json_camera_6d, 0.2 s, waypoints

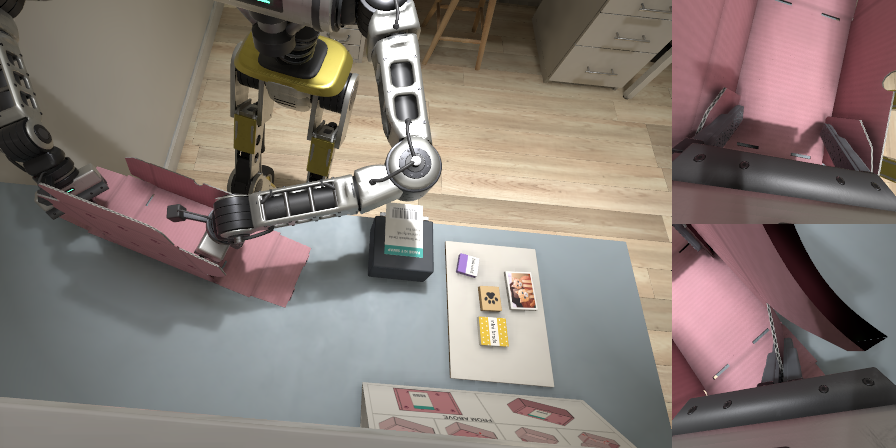R -479 6 784, 29 72 63, -78 56 -29, 2. L -256 32 779, -46 21 86, 34 -86 39, 107. Base. Camera 1586, 5 -39 -92
{"right": {"position": [-0.479, 0.006, 0.784], "rotation": [0.557, 0.404, -0.725, -0.778, 0.560, -0.286], "gripper": 0.002}, "left": {"position": [-0.256, 0.032, 0.779], "rotation": [-0.819, -0.474, -0.324, 0.341, -0.856, 0.389], "gripper": 0.107}, "base": [0.000, 0.000, 0.000]}

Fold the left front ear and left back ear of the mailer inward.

{"right": {"position": [-0.479, 0.007, 0.792], "rotation": [0.560, 0.413, -0.718, -0.776, 0.565, -0.280], "gripper": 0.000}, "left": {"position": [-0.256, 0.034, 0.779], "rotation": [-0.820, -0.472, -0.324, 0.340, -0.856, 0.388], "gripper": 0.108}, "base": [0.000, 0.000, 0.000]}
